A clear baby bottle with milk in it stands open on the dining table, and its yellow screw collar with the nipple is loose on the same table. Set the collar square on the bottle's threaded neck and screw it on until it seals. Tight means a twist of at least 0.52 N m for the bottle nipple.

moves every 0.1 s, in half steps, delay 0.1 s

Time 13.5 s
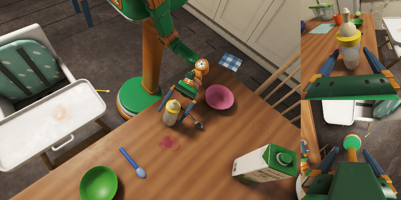C560 R445602390500600500438500579080e418552433 L522656321445537425419500559080e522631406

L502500504
hold
L501498502502500499460
L499498503500500500460
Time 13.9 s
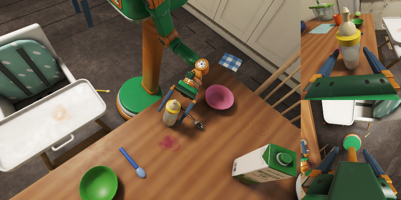C560 R445602390500600500438500579080e418552433 L522656321445537425419500559080e522631406

L499500503500500500460
L499500503500500500490
L498500501500500500490
L501500502500500500490
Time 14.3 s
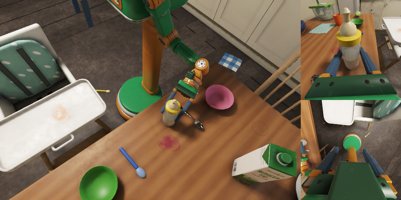C560 R445602390500600500438500579080e418552433 L522656321445537425419500559055e522631406

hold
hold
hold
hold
